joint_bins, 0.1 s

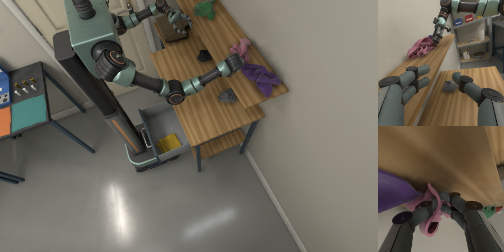R joints 39 11 74 49 -86 -136, 691 -178 1204, 40 61 -68, -79 61 8, 0, tips 0 -11 147, 12 5 148, -12 6 147. L joints 5 26 101 99 -67 -1, 526 152 1219, 37 -91 -17, -88 -29 -37, 37, tips 0 28 146, 12 -27 146, -12 -27 146. Torso joints 940. Base. Camera 199 -926 2148, 10 43 -90, 93 -35 -6

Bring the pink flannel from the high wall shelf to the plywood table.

128 128 127 128 128 128 0 128 128 128 128 128 128 128 128 128 128 128 128 128 128 128 76 128 128 128 128 128 128 128 128 128 128 128 128 128
